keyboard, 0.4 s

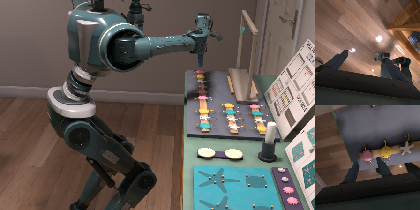R 221 645 1928, 0 100 3, -5 3 -100, 53. L -103 592 2212, 0 100 0, 42 0 -91, 110. Base. Camera 722, 1 41 91, 100 -2 0

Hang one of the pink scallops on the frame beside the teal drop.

R> d2 f10
